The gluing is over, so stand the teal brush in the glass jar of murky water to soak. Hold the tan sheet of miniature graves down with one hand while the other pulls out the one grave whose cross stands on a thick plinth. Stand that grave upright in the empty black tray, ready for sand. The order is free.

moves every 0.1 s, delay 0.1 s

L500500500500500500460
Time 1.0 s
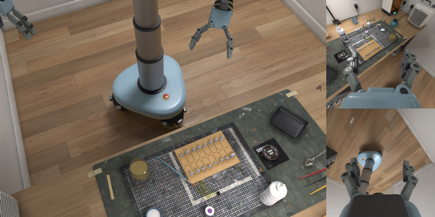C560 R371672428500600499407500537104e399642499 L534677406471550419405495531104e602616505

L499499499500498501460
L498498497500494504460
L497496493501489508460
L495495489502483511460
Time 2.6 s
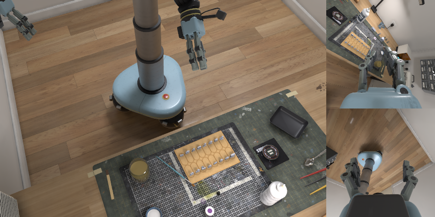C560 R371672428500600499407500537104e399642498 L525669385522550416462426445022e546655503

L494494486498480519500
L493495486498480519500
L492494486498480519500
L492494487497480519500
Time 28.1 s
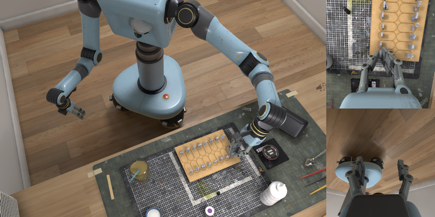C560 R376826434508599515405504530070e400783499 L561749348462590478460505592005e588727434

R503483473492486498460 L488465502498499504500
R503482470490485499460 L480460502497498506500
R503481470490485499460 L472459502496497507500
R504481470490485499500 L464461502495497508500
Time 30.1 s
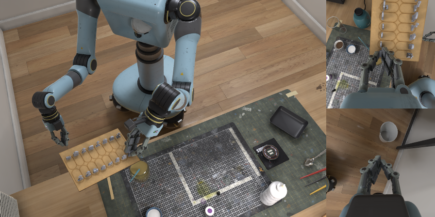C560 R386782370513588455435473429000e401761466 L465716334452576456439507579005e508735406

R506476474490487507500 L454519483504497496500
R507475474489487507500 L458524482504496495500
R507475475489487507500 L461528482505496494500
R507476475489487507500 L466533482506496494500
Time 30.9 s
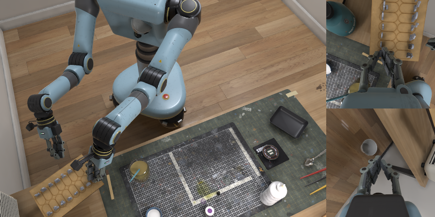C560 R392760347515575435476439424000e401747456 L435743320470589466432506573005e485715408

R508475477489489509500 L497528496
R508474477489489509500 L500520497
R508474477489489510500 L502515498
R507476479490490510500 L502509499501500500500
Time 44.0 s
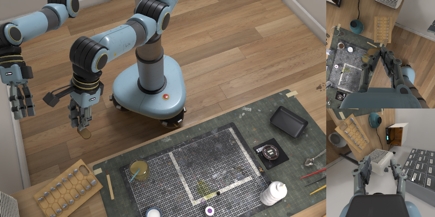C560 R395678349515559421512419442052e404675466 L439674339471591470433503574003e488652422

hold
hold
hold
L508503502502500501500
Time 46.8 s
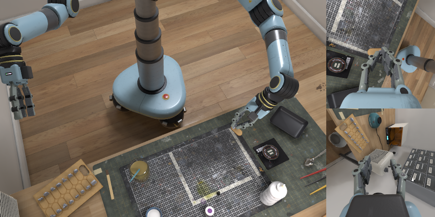C560 R395678349516559421512419442052e404674466 L569731369455588486433477571003e593674456

L557512516496499496500
L558511516496500495500
L558511515496500495500
L558511514495501494500
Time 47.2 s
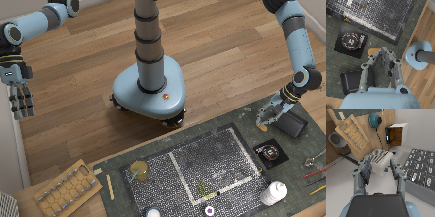C560 R395678349515559421512419442052e404674466 L594737376460590480432486572003e601664462

L557511513495501493500
L552513512495501493500
L544516510496502494500
L528519506497501496500
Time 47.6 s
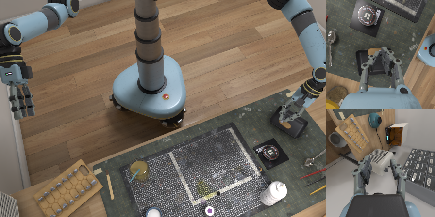C560 R395677349515559421512419442052e404674466 L617742381468591474433497574003e601664462

L513521503
L504518501
L499512500500501499500
hold
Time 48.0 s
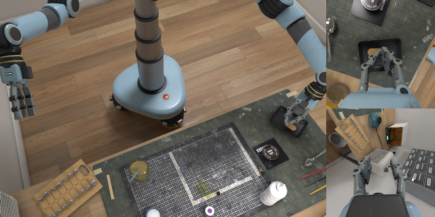C560 R395678349515559421512419442052e404675466 L621750381469591473433500575003e597670459

L499501500
hold
hold
hold
hold
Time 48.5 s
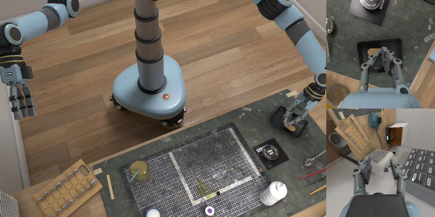C560 R395678349515559421512419442052e404674466 L621750381470591473434500575003e596671459

L500501502
L501502503
L502503503
L502503503
L501504502
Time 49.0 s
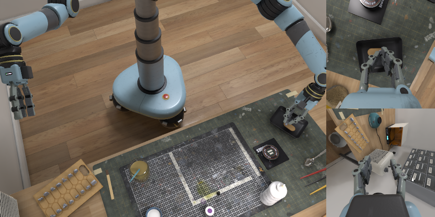C560 R395678349515559421512419442052e404674466 L621751382469591473434500575003e596671459

L500504501
L500499500
hold
hold
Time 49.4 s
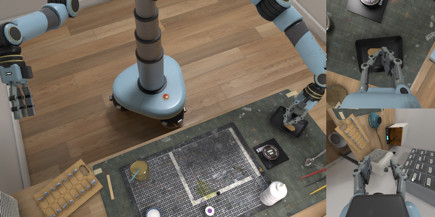C560 R395678349515559421512419442052e404675466 L621752382470591473434500575003e596672459

hold
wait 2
L500500501500500500512
hold
hold
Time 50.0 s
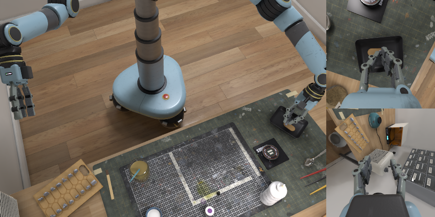C560 R395678349515559421512419442052e404674466 L621752382470591473434500575006e596672459

hold
hold
hold
L500493500
L500485500
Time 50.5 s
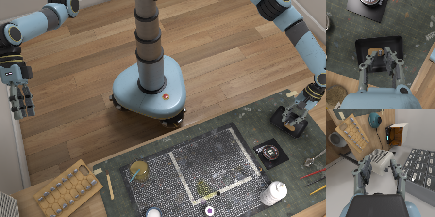C560 R395678349515559421512419442052e404674466 L621752382469591473434500575018e597671459

L495479499500499501503
L486477497501498502500
L470485492502498503500
L456494488502498504500
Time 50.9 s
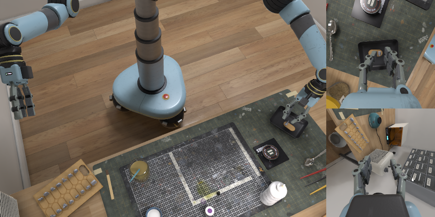C560 R395677349515559421512419442052e404674466 L617743381469591473432498573021e602664464

L448500485502498505500
L444501482502498505500
L443501480501498504500
L443499480501499504500
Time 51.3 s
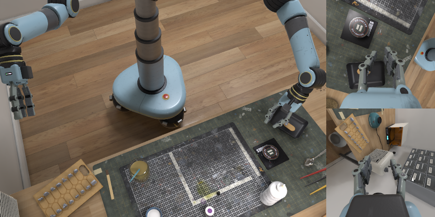C560 R395678349515559421512419442052e404674466 L594744374464590475430491571021e599670463

L444497480501499504500
L444495479500500503500
L444493479500500503500
L445491479499500503500
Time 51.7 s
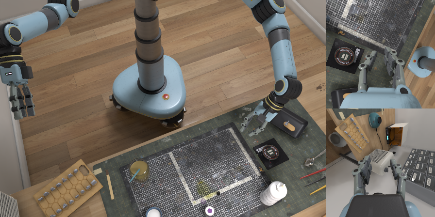C560 R395678349515559421512419442052e404674466 L569742365460588476430487570021e588681457

L445489478
L446488478499501502500
L446486479498501502500
L446484479498501501500
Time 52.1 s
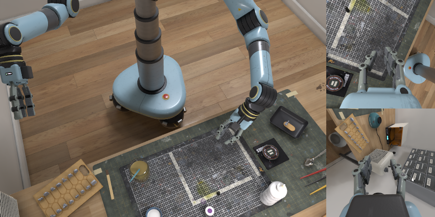C560 R395678349515559421512419442052e404674466 L545737355457587475431486571021e573689448

L447482479498501501500
L447481480497501501500
L448480481497501500500
L448477480496501500500
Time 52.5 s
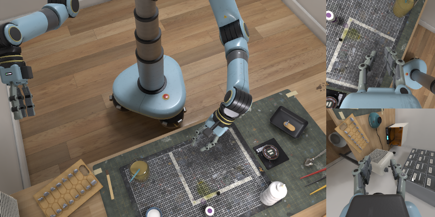C560 R395678349515559421512419442052e404675466 L522730346456585473432488572021e555692439

L448476481496501500500
L449475482496500500500
L450472482495500500500
L451471483495501500500
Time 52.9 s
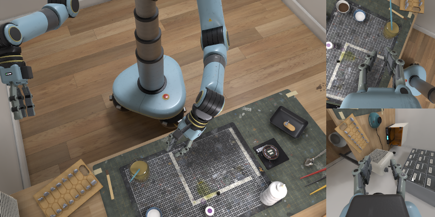C560 R395678349515559421512419442052e404674466 L499719338456584468433492574021e537689431

L451470484494501500500
L451469485494500500500
L452467486494500499500
L453466487493500499500
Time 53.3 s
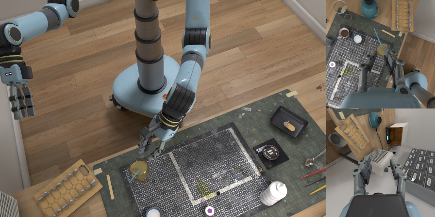C560 R395678349515559421512419442052e404675466 L478706330455581462433498575021e519682425

L453465488492499500500
L454464489493499500500
L454462490492499500500
L455461492492499500500
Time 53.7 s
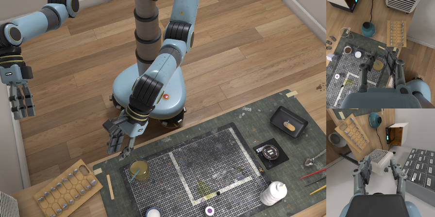C560 R395678349515559421512419442052e404674466 L457691325457577454433507574021e504671422

L458462494492499500500
L462464494492499500500
L471473496494499500500
L482482498496499500500
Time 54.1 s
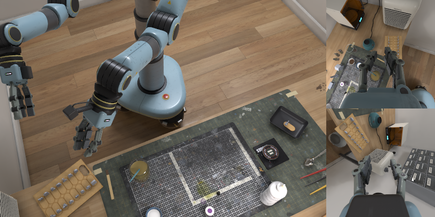C560 R395678349515559421512419442052e404674466 L439675322458572445432515572021e493660422

L492492499
L498498500499500501500
hold
hold
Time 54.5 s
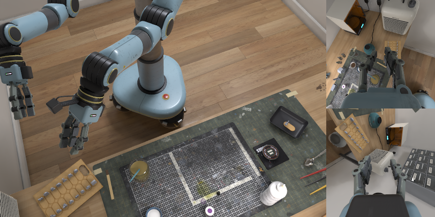C560 R395678349515559421512419442052e404675466 L436672321458570442431517571021e492659422

hold
R500502501 L500502501
R500506501e500507500 L500506501e500507500
R500511500e500513499 L500511500e499513499
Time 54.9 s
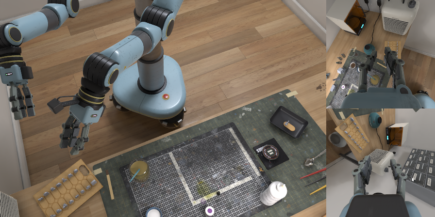C560 R395678349515559421512419442052e404675466 L436673321458570442431517571021e492659422

R500516500e500518498 L500516500e499519499
R500519500e500521499 L500519500e499522499
R501522501e500523499 L500523501e499524499
R501524500e501524500 L500525501e500525499
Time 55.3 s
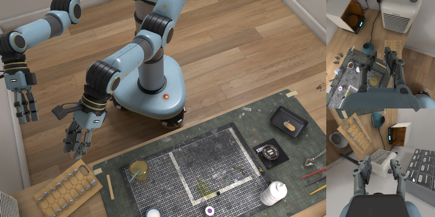C560 R395688349515559421512419442052e404685466 L436682321458570442431517571021e491669422

R500522500500500500500e500522499 L500522500e499524499
R500519500e500522499 L500519500500500500500e499522498
R500518501e500522498 L501518501e499522498
R500520501e500522499 L501519501e499523499
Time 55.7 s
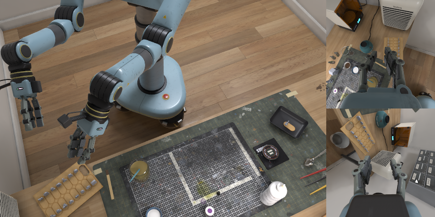C560 R395697349515559421512419442052e404695466 L436692321458570443431517571021e491680422

R500517500e500521498 L500517500e499521498
R500518500e500522498 L500518500e499522498
R500519501e500522498 L500518500e499523498
R501519501e500523498 L500519501e499523498
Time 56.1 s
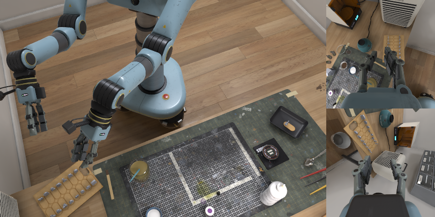C560 R395706349515559421512419442052e404704465 L436701321458570443431517571021e491690421

R501519500e500523498 L500519501e499524498
R500519500500500500500e500523498 L500520501e499524498
R500519500e500523498 L500519500e499523498
R501518501e500522498 L500518500e499523497
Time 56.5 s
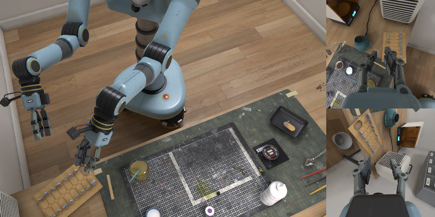C560 R395715349515559421511419442052e404714464 L436709321458570443431517571021e490701420

R501518501e500523498 L501518500e499523497
R500520500e500523498 L501520500e499524498
R500519500e500523498 L500520500e499523498
R500517500e500522497 L500518501e498523498
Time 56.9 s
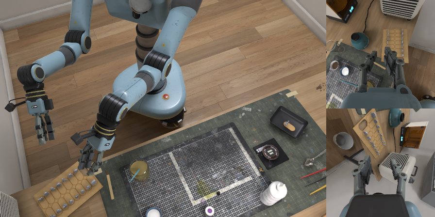C560 R395724349515559421511419442052e405724464 L436718321458570443431517571021e490711419

R501518501e500523497 L500517501500500500500e498523497
R501519501e501524498 L500519501e498524497
R500520500e500524497 L500519500e498524497
R500519500e500524497 L500519500e498525497
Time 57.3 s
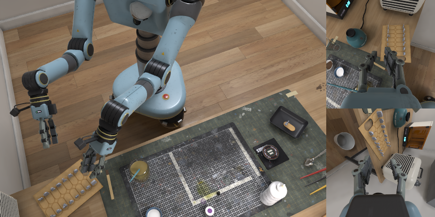C560 R395732349516559421511419442052e405735462 L436727321458570443431517571021e489722418

R500518501e500524497 L500518501e498525497
R500518501e500524497 L500518501e498525497
R500519500e500524497 L500519500e498525497
R500518500e501524497 L500519500e498525497
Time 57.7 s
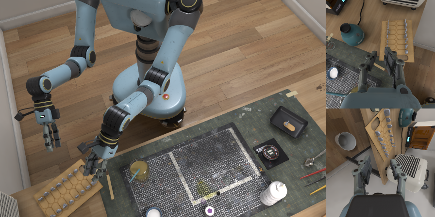C560 R395741349515559421511419442052e405746461 L436735321458570443431517571021e489733417

R501514500e500522496 L500514501e498523496
R501508501e500519495 L500508501e498519496
R500505501e500512497 L500503501e498512497
R500501501
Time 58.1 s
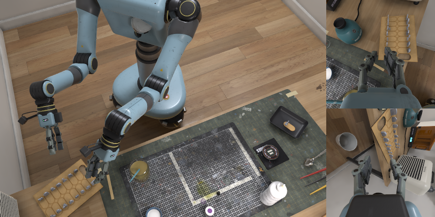C560 R395745349515559421511419442052e405754459 L436740321458570443431516571021e488742416

hold
L501500501
R500502500500500500500
hold
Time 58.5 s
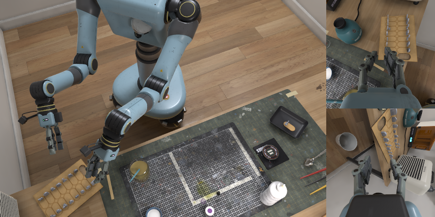C560 R395745349515559421511419442052e405753459 L436739321458570443431517571021e488741416

hold
L500502502503500498500
L500503505507500496500
L500505508513500493500
L501508511518500490500
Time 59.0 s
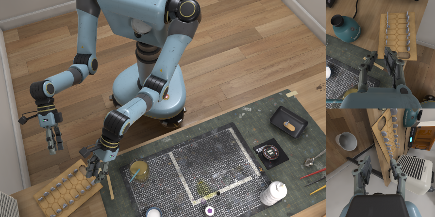C560 R395745349515559421511419442052e405754459 L436740323461576448432514572021e486736414

L499510509516500490500
L498512505512500493500
L498511502507500496500
L498508499
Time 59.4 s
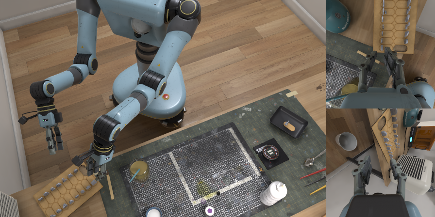C560 R395745349515559421511419442052e405754460 L435746325471590466433507574021e484724410

L498504499
hold
hold
L499503499
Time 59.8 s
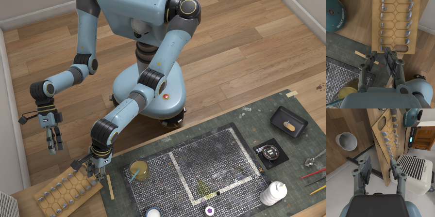C560 R395745349515559421511419442052e405754459 L435747325472590467433506574021e484724410

L497506498500501501500
L496508497
L497509496
L497509497
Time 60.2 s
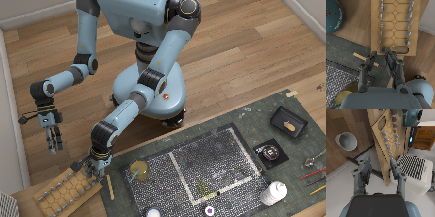C560 R395745349515559421511419442052e405754460 L433750324471590467434506575021e484723410

L497507497
L498505498
L499504499
hold
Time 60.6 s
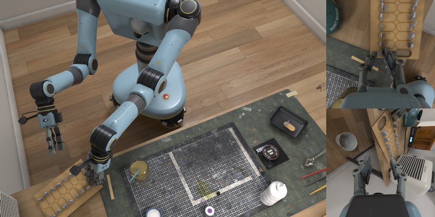C560 R395745349515559421511419442052e405754460 L432753322471590467434506575021e484722410

hold
hold
L500499500500500500479
hold
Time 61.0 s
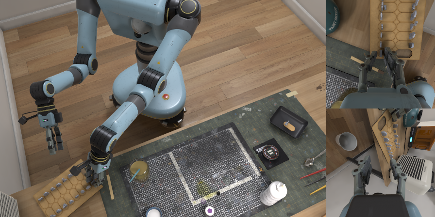C560 R395745349515559421511419442052e405754460 L432754322471590467434506575019e484722410

hold
L500500501
hold
hold
